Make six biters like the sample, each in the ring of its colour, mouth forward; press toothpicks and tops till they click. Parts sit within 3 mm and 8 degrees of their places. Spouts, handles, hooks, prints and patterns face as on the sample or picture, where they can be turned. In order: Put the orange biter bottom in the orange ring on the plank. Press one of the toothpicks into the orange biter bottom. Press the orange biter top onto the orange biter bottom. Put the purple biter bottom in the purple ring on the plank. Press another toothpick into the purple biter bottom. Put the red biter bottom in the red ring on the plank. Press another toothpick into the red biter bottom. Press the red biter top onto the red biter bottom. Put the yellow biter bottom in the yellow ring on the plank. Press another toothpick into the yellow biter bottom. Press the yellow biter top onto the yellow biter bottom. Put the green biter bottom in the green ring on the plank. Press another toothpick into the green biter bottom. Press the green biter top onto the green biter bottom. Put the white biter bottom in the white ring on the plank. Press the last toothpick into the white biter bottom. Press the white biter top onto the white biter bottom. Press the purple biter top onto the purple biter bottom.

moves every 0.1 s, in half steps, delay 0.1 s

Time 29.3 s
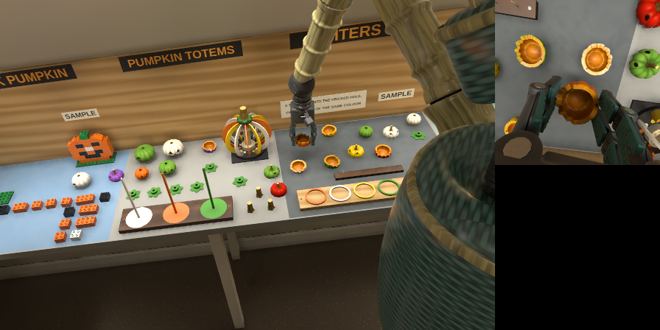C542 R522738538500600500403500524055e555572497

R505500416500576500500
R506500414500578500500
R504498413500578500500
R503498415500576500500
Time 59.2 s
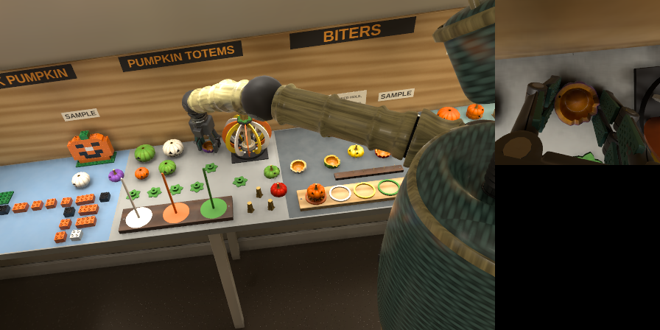C542 R429757569505599513594500467057e492648475

R500498500
hold
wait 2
R500478500
R500458500e495474488
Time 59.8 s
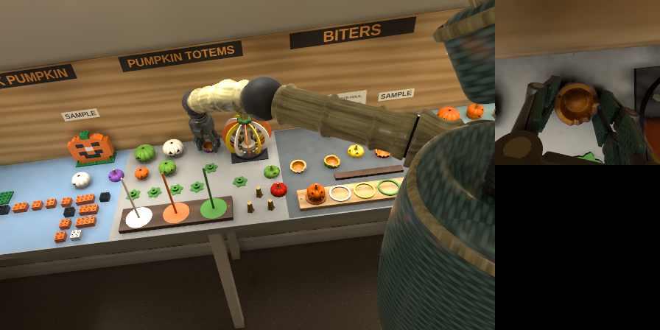C542 R429754570504599513594500467057e492647475

R499448497
R499448493
R495434479
R491420458
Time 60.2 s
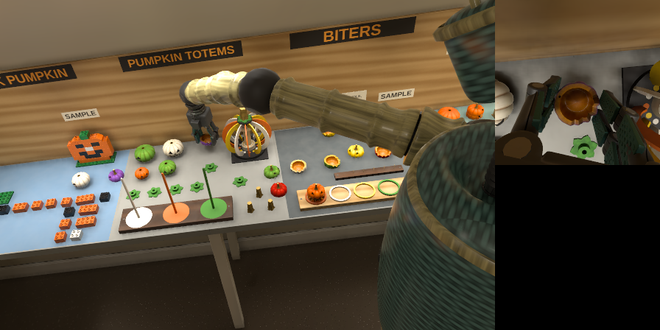C542 R429744568504599513595500467057e490638471

R493414434
R504418422
R526422428
R546424436e503404424
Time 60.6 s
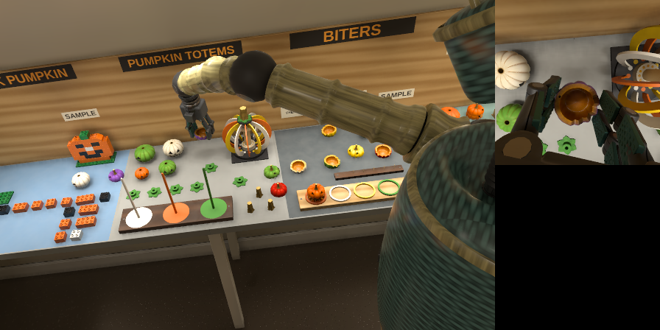C542 R430726553504599514595501468057e488617456

R566426447e512406432
R573428454e529398452
R575426455e544390469
R571428457e555390478
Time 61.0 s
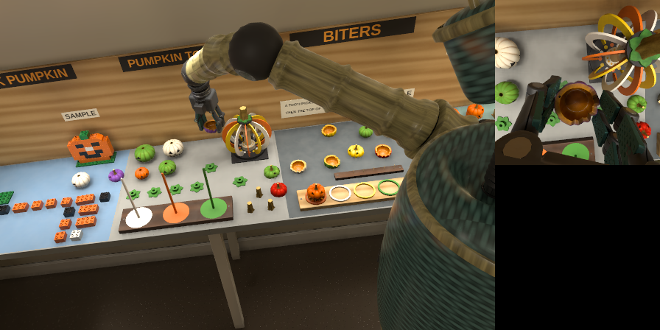C542 R445710542504599514595501467057e494594444

R561436456e550408475
R545446459e543428476
R525468475e527458488
R509490491
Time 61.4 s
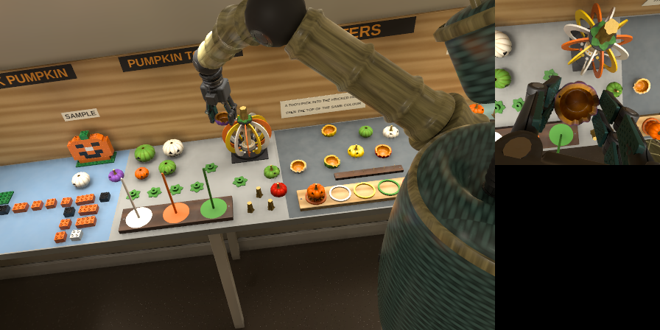C542 R455699534504599514595501468057e503578439

hold
hold
R502498501
hold
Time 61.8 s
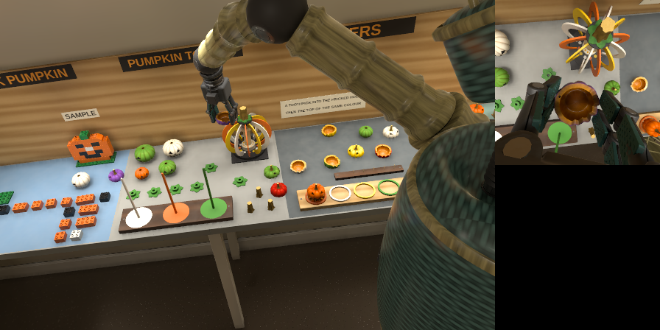C542 R455699534505599513595500467057e503578440

hold
R500498500
hold
R499498497
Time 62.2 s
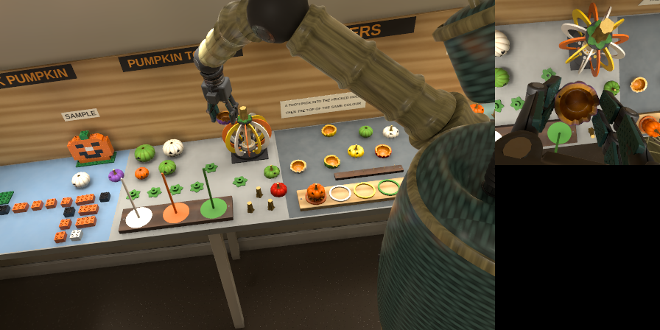C542 R455699535505599513595500467057e504578440

hold
R498500499
R500500500 B499500497
B497500486
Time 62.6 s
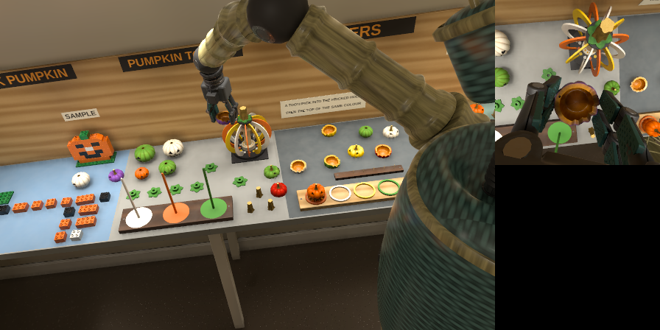C542 R455699534505599513595500467057e504578439

B493500469
R507498504 B489501452
B486501438
R508496502 B484501429
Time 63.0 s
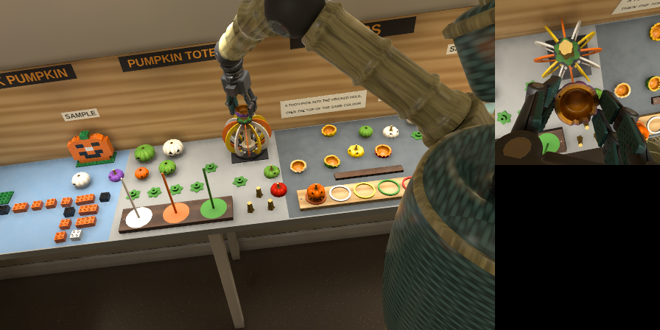C542 R482699547506599513590500456057e518578447

R503498499 B483501425
B483502425
B483501430
B485501440
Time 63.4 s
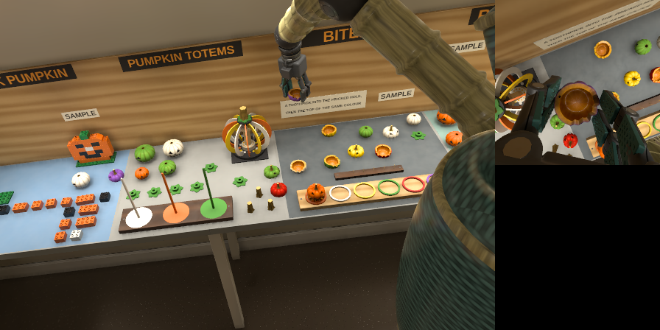C542 R530699561508599511579500439057e545577456

R496498498 B488501451
B492501468
R494500499 B496501486
R491500500
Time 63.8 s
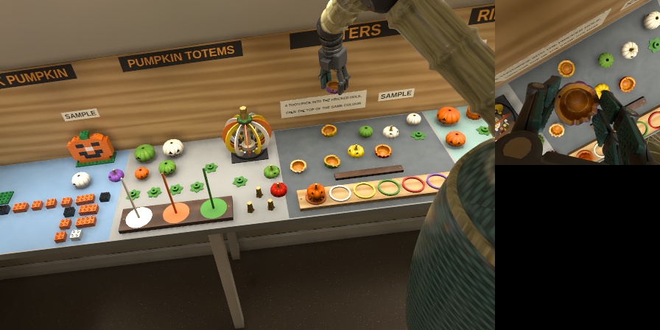C542 R554699564509599510573500432057e558577458

R492500498
hold
hold
hold
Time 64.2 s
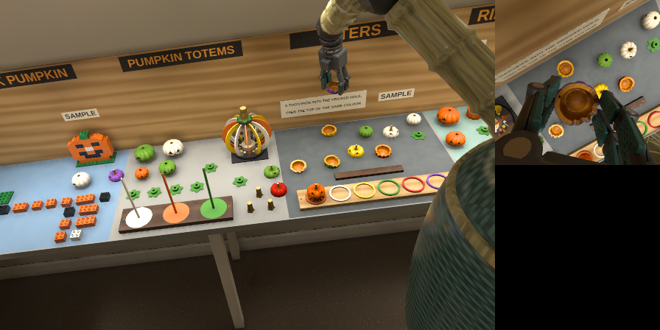C542 R553699564510599510573500432057e558578458

hold
hold
hold
hold
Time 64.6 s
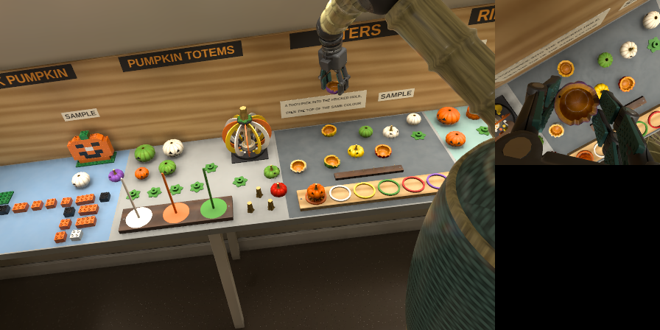C542 R552699564510599510573500432057e557578458

R514510474500504500500e507486492 B500500500
R531522448500508500500e521468486
R542528427500512500500e519464478
R549530419500514500500
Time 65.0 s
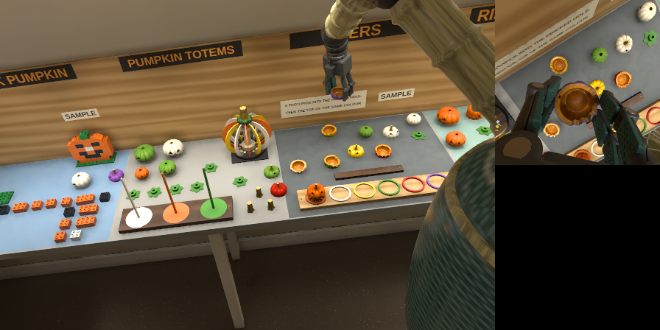C542 R558703554510599510569500428057e560572455

R552534417500514500500
R552534417498514499500
R558536420498516499500
R561536422498516499500
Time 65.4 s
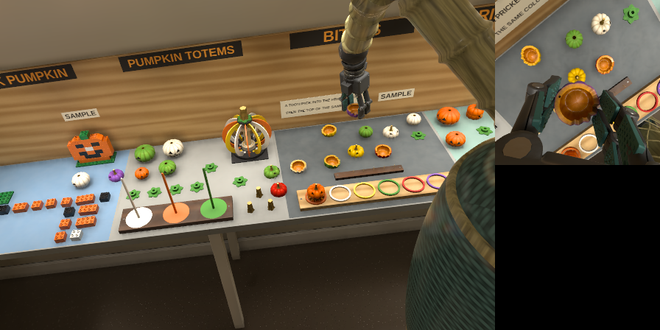C542 R570711536511599509561501421057e562567449

R564536425498516499500
R566536429500514500500
R570536431500514500500
R572536435498516499500
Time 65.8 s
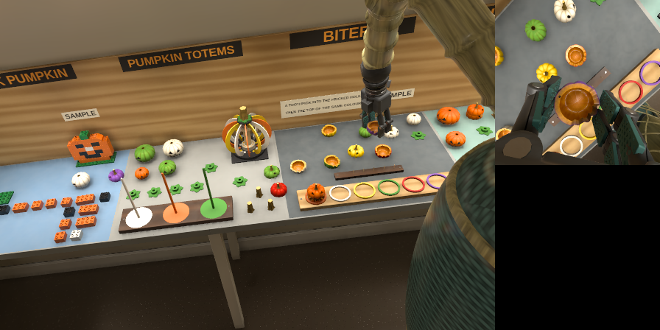C542 R585719520512599508551501414057e567563450

R577536439498516499500
R577536442498514499500
R581536444500514500500
R584536446500514500500
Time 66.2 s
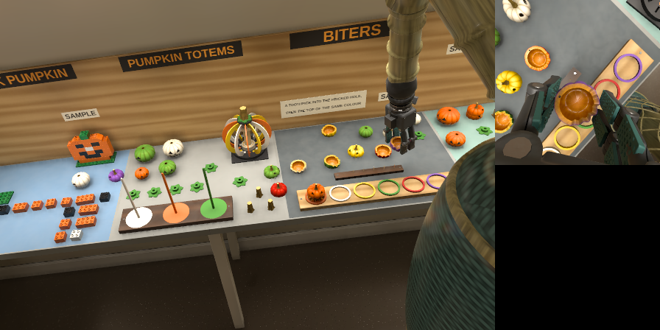C542 R604729506512599506540501408057e578561458

R587536450498514499500
R585538453499514497500
R582544458501514498500
R575554463500514500500
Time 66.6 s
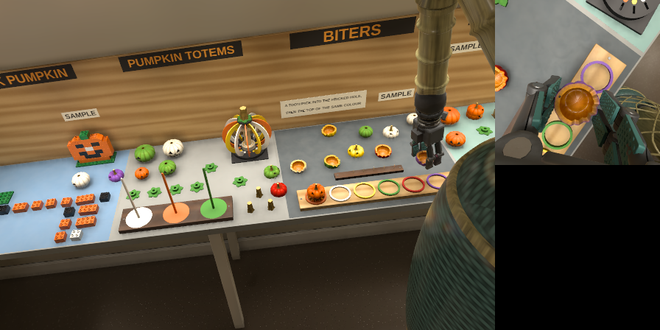C542 R620737497513599505531500405057e596563472

R553562474
R529562484499504497500
R508536493
R499510497
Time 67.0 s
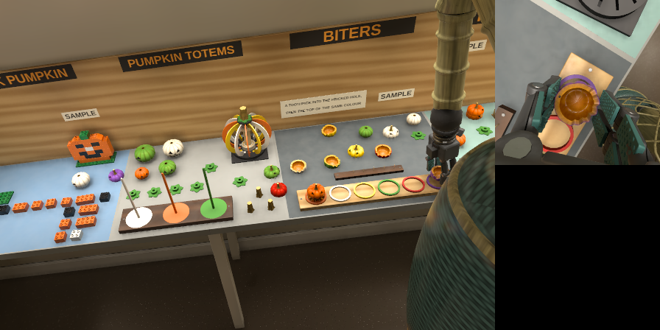C542 R628749494514599503527499404057e608572486

hold
hold
hold
hold
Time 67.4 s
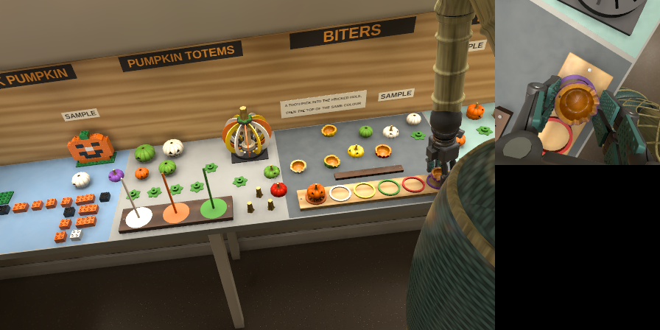C542 R628748494514599504527500404057e608572486

R498500499
R498500499
hold
hold
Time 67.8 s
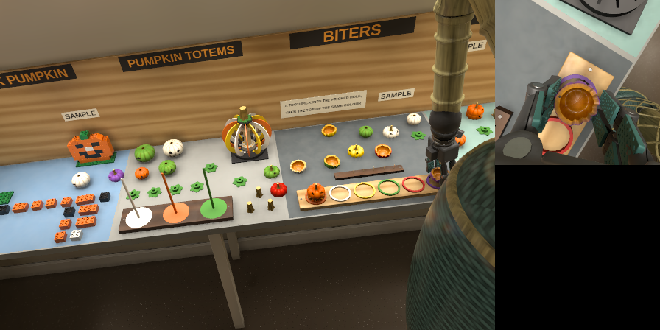C542 R628749494514599504527500404057e608572486

R498500499
hold
R500506500
R500520500
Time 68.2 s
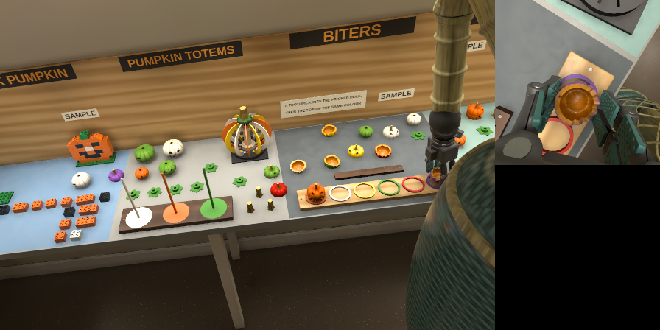C542 R628749494514599504527500404057e608573487

R500526500
R500522500
R500512500502502501510
R499504497500502500508
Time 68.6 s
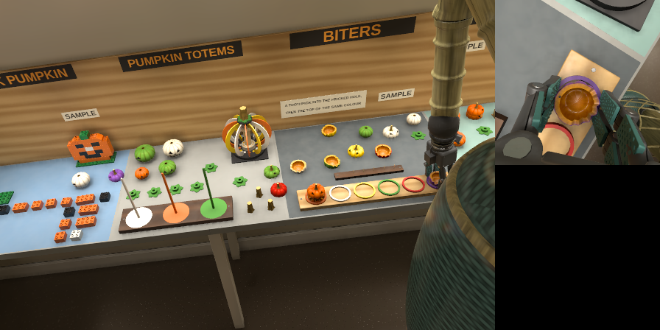C542 R628753494513599504527500404059e612577490

R501504498498500499500
hold
hold
hold
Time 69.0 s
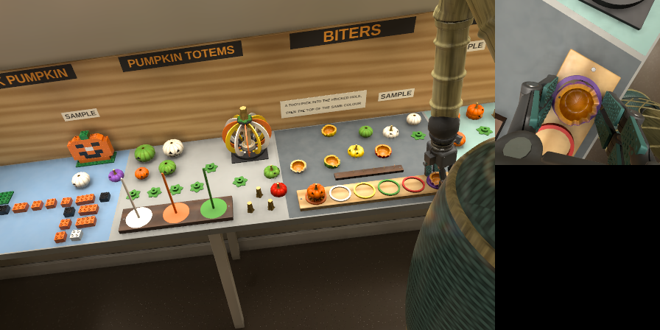C542 R628754494514599504527500404066e611577491

hold
hold
R500480500
R496462503
R475462521500500504500
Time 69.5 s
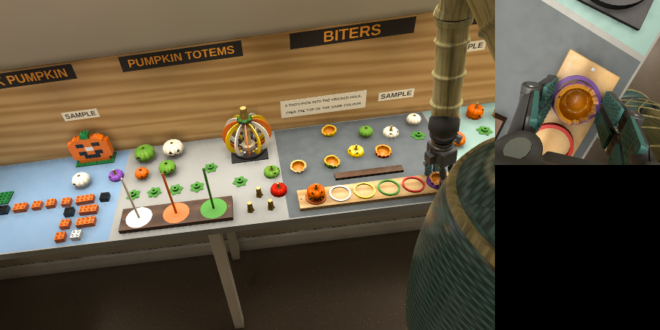C542 R628750494513599503527500404066e609574487

R450474541498500508460
R437488557497500510460
R433498564497500510460
R431502563499500511476
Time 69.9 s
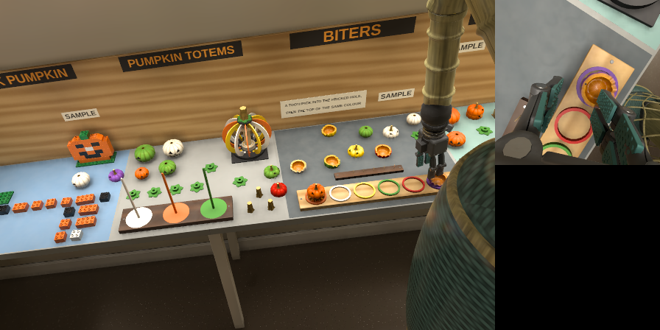C542 R617746504508600502527500404028e600572483

R433504559499500511500
R444506552500500509500
R456508539498500508500
R474506522
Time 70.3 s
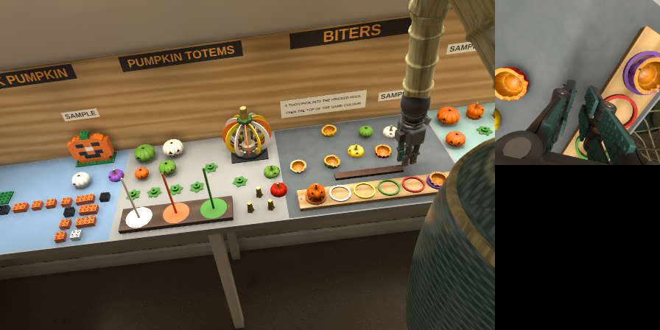C542 R604748516501600500527500404016e595575484

hold
R500498500502500501500
R501498498
R501502498
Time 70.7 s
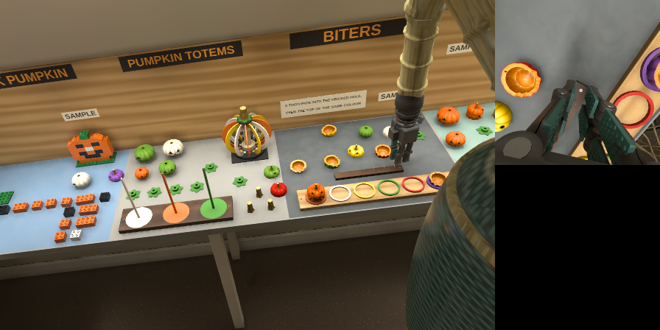C542 R602748517500600500527500404016e595576484

R501518498
R501532498
R501532498
R500522500
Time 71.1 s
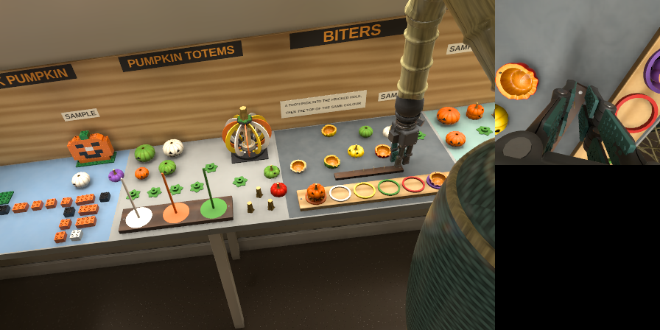C542 R602753517500600500527500404016e597580488

R501510498
R499502497
hold
R500500500500500500484
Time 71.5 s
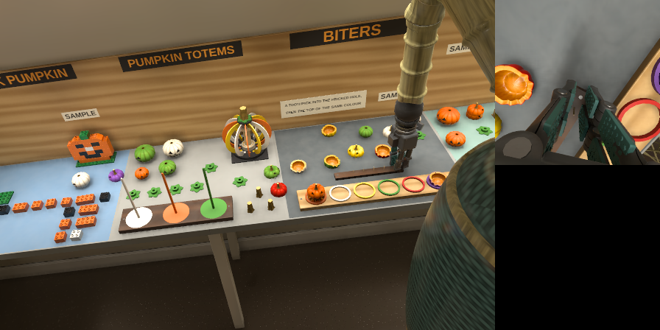C542 R602755517500600500527500404016e597581489

hold
hold
hold
hold
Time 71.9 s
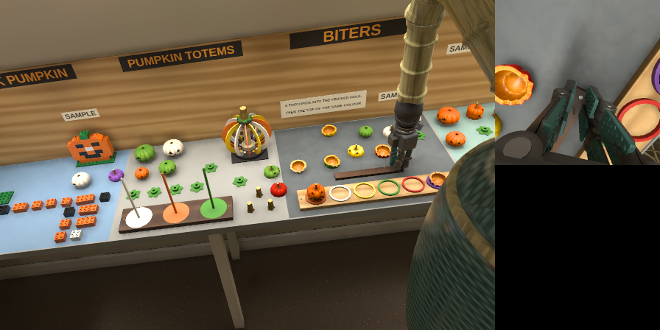C542 R602755517500600500527500404005e597581489

hold
hold
hold
hold
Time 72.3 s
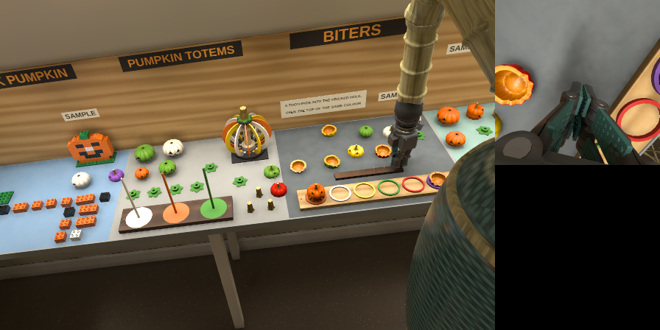C542 R602755517500600500527500404001e597581489

hold
hold
R501498498
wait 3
R499466497
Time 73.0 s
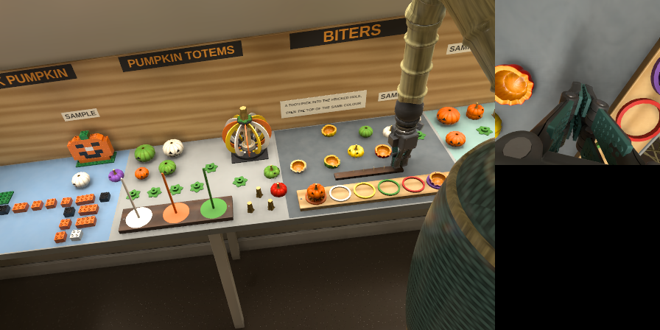C542 R602755517500600500527500404001e598581489

R505438496
R528442481
R555464466
R573476462
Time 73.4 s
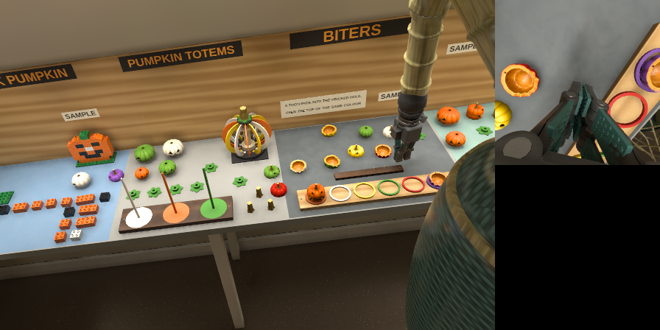C542 R606744514500600501527501404001e602571483

R577476463
R575474459
R571474457
R561478463
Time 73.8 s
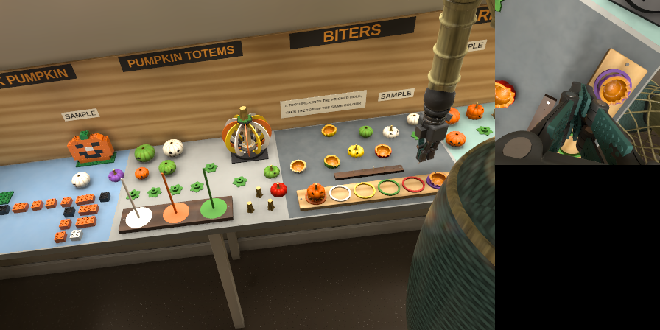C542 R623739506499600500527501404001e620564481

R551484473
R528490486
R507496495
hold
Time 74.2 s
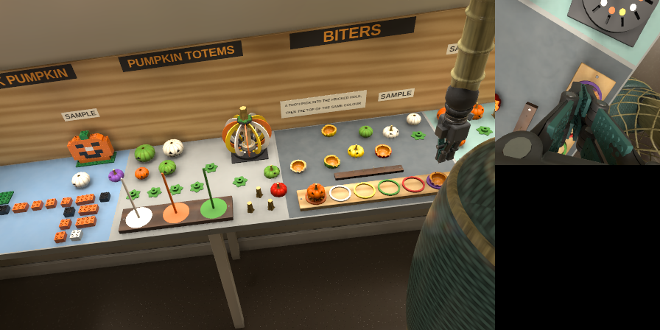C542 R632736501499600500527500404001e626561479

hold
hold
hold
R496518498
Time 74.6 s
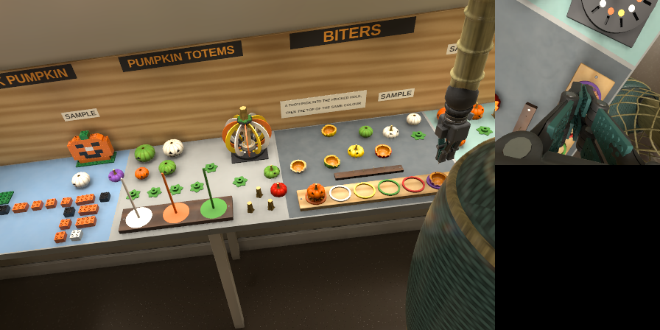C542 R632736501500600500527500404001e625561479

R494536499
R497542501
R500534500
R499524497
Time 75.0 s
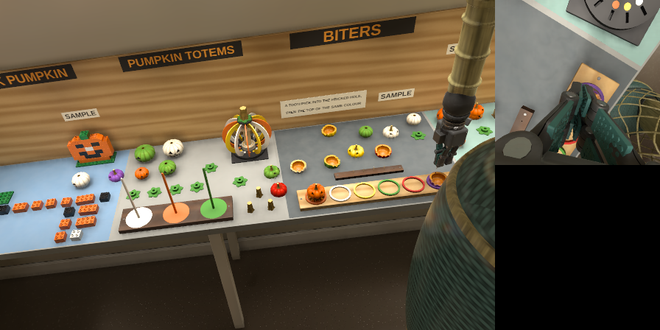C542 R631744501500600500527500404001e628568486

R499514497
hold
R500502500
hold
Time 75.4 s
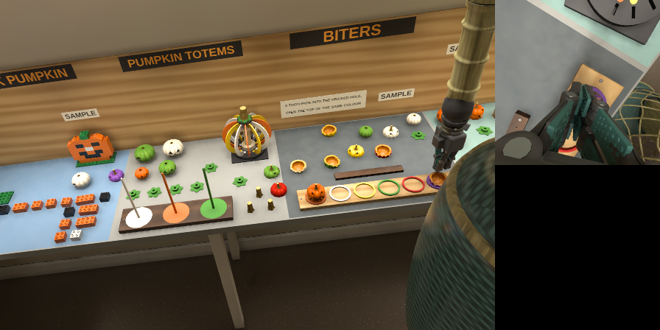C542 R631746501500600500527500404001e630570488

hold
R498506499
R498514499
R500516500
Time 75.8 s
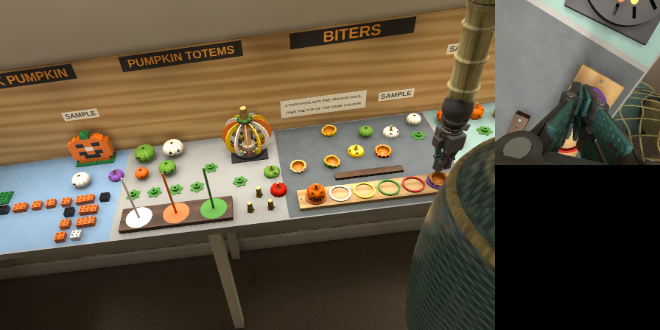C542 R631747501500600500527500404001e630571489

R500512500
R500508500
hold
hold
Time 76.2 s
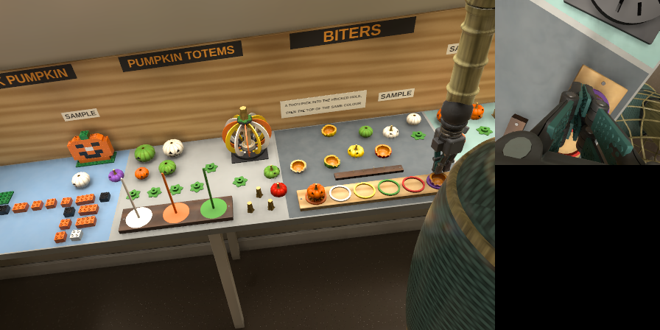C542 R631750501499600500527500404001e632573490

hold
R499500497
R499494497
R498488499
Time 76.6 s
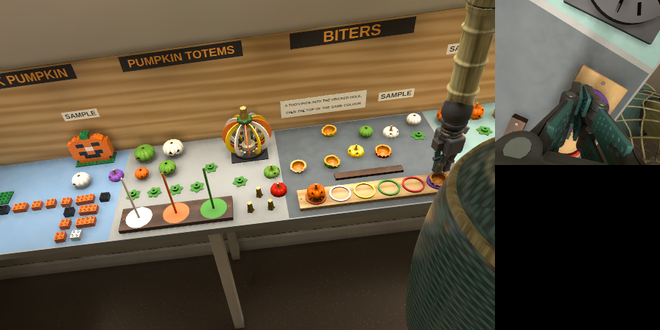C542 R631749501499600500527500404001e631572490

R500484500
hold
hold
R500500500
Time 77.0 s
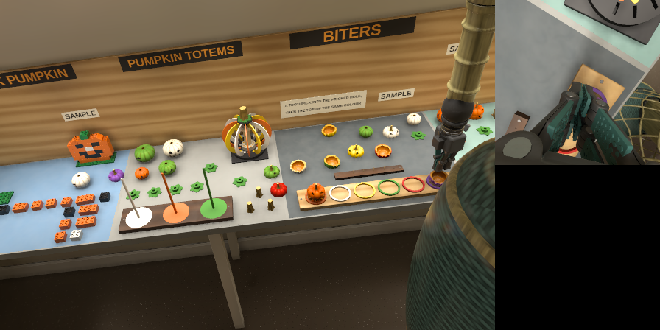C542 R631747501500600500527500404001e630571488

hold
hold
R498502499
R498508499
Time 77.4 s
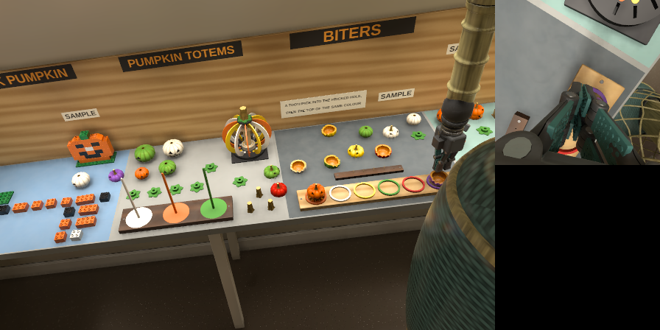C542 R631747501500600500527500404001e630571489

R500510500
R500506500500500500510
hold
R499500497
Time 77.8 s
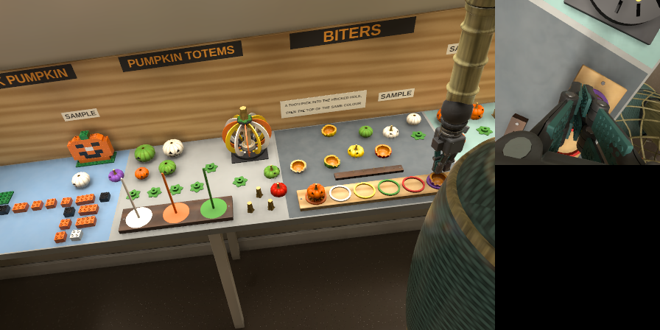C542 R631749501500600500527500404016e631572490

hold
R500500500
hold
hold
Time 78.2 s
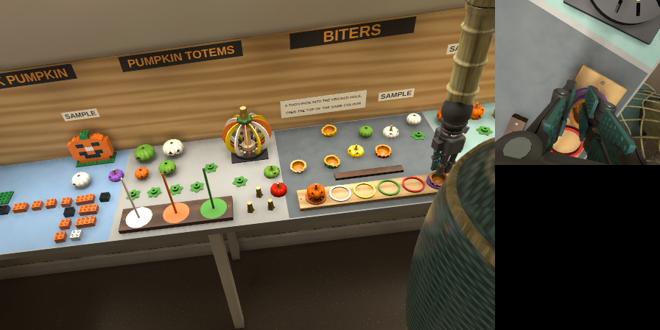C542 R631749501500600500527500404016e631572490

R498478499
R495458504500500500540
R475460525500500500540
R451476548500500500540
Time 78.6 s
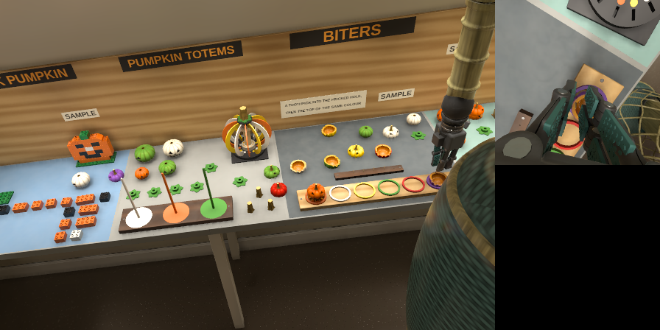C542 R629743503499600500527501404030e625567485

R436490567500500500540
R431498572500500500523
R432500570
R432498570
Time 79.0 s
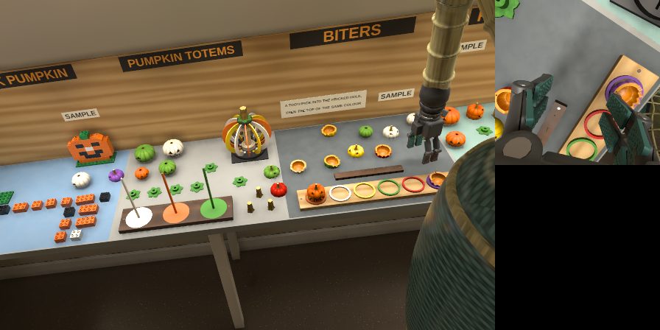C542 R615742518500600500527500404077e605570483

R431498572
R431502572
R435514569
R440526563
